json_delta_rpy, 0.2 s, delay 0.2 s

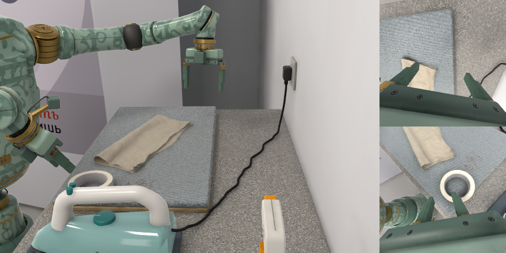R 463 -7 99, 0 57 -82, 100 -1 0, 43. L 444 564 139, 3 -13 -99, 97 24 0, 110. Camera 1250 -504 527, -59 72 -37, 78 62 -4

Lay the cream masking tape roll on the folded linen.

{"right": {"position": {"x": -0.3, "y": 14.6, "z": -18.9}}}
